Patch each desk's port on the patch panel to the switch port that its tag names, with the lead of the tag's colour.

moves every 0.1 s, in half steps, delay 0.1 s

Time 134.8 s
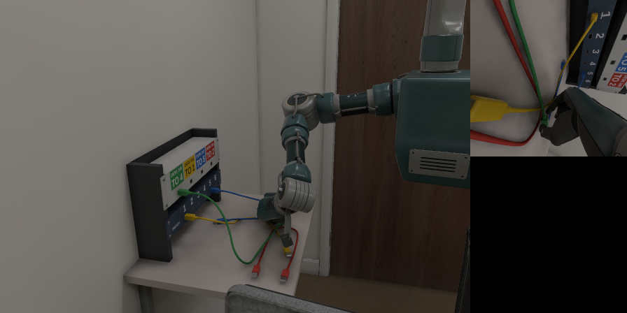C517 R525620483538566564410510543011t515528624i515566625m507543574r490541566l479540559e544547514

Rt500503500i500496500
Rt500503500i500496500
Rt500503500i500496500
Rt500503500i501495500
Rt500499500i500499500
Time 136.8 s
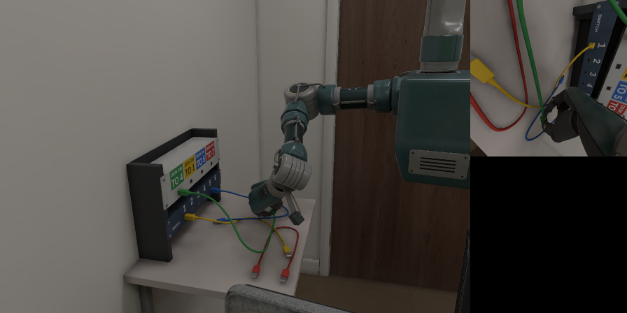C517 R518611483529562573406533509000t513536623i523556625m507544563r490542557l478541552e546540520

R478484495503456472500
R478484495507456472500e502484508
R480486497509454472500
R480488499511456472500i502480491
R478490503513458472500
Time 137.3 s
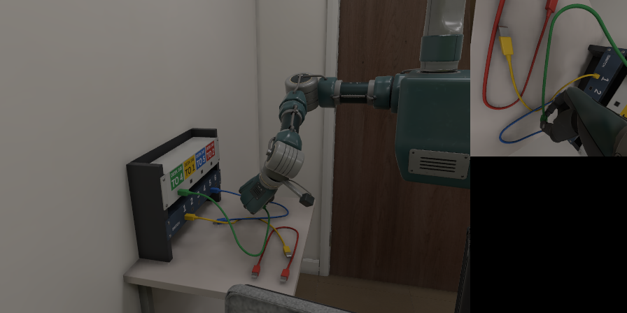C517 R512606483513554583420555476001t517535624i517557625m507545563r490542556l478542551e547533522

R476492505517458472500
R476496509519460470500t504521492i497478490
R474498511523462471500e494504488
R474498513525462473500t507521492e496526494
R476500513527462473500e498538500
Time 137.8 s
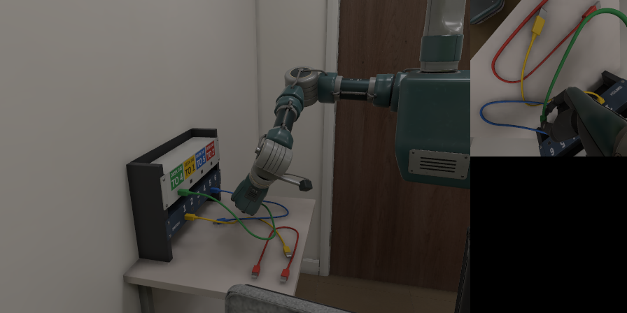C517 R503604486489538592455580461001t516535624i520557625m507545563r490542556l478542551e546530519

R478502515529464475500i501479491
R476502517531464477500
R472500517533462481500
R463504519530462485500t500520492i504480491
R453508519526466489500
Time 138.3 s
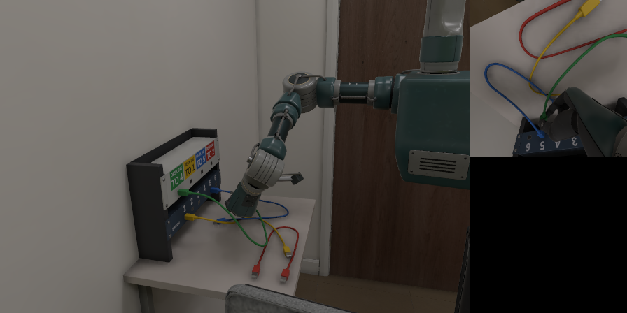C517 R495604490463518591486596476000t522536624i516557625m507545563r490542556l478542551e544533516

R452508517518474492500t497520492i504479491
R458508513510480496500
R476504507
hold
Rt497519492
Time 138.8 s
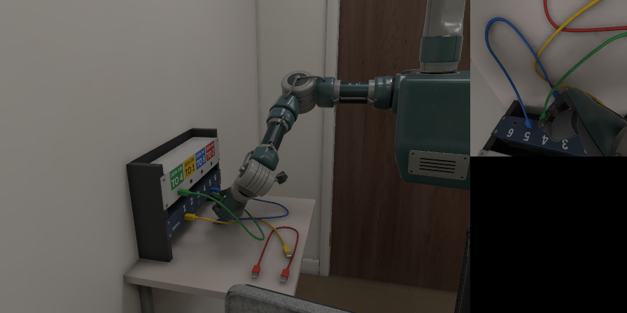C517 R483605494445507583496599489000t521536624i516557625m507545563r490542556l478542551e543533513

hold
hold
hold
hold
R500500498t498520492i504478490
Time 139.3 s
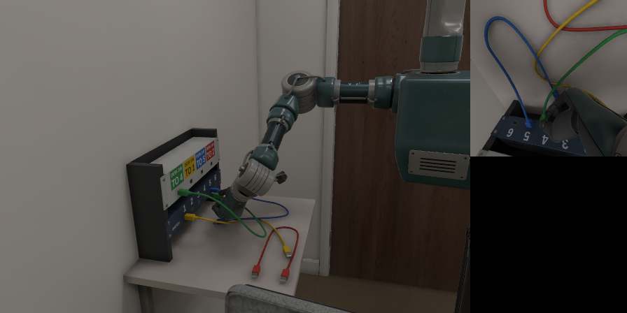C517 R483605494444508583496599488001t519535624i516557625m507545563r490542556l478542551e543533513

hold
hold
R502498498
hold
hold
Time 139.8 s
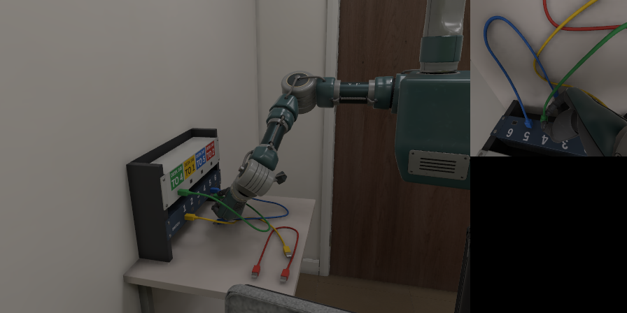C517 R483605494445508583496599488001t515535623i518557626m507545563r490542556l478542551e543533513

hold
Rt504520493
hold
hold
R494498500492492504500e511510528
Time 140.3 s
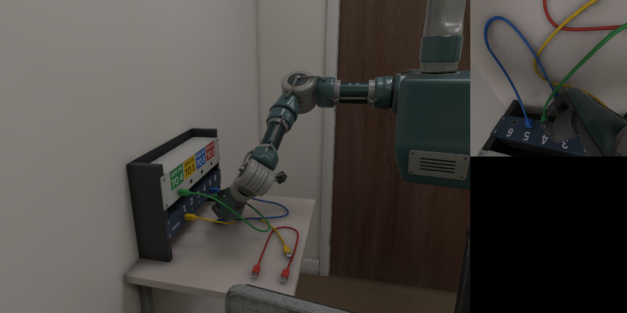C517 R483605494445508583496599488001t514535624i518557625m507545563r490542556l478542551e543533513

R488498504484486508500e519516551
R492498506488490506500e515510536
Re506504512
R500500496500498502500t504521492
hold
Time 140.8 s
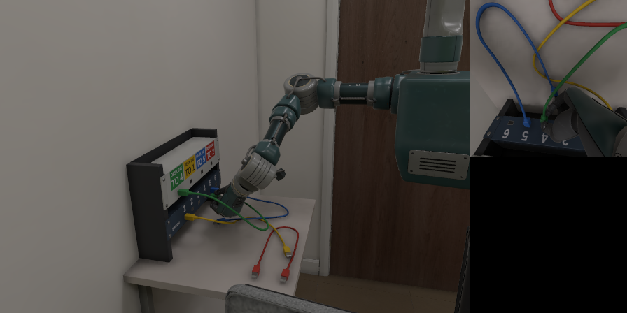C517 R481605495439512578494598480001t515535624i518557625m507545563r490542556l478542551e546535520

hold
R502498498
hold
R502498498
Rt505521492
hold
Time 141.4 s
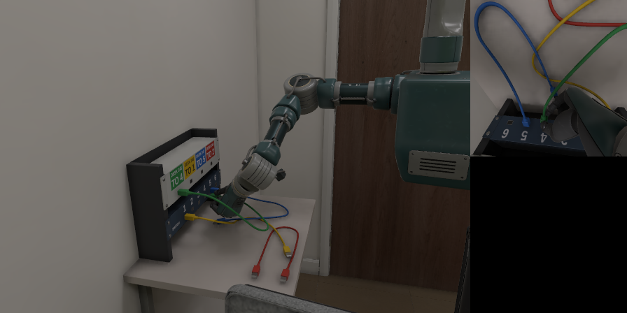C517 R481605495438512578493598480001t515535624i518557625m507545563r490542556l478542551e546535520

hold
R502498498502500502500
R500500498502500504500
R498500498
R496500500e506530510
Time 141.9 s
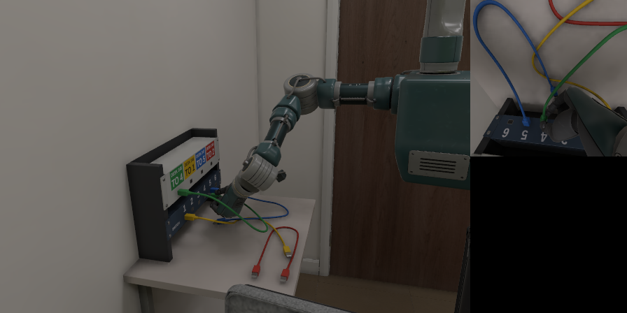C517 R481605495438510578492598481001t517535624i518557625m507545563r490542556l478542551e546535520

R496498500e506532510
R496500502
R496498500
R498500498
R494498500502500500500
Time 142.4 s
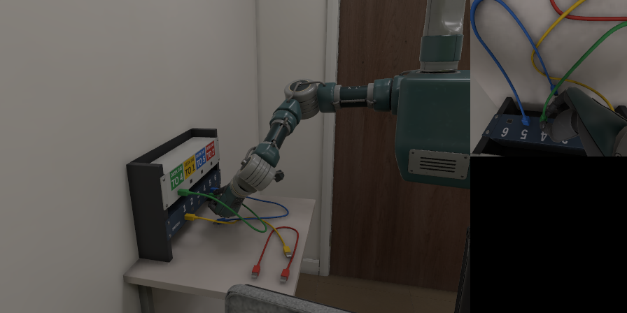C517 R479605495438510578491598481001t517535624i518557625m507545563r490542556l478542551e547539521

R490498502
R490496504
R492496504
hold
hold
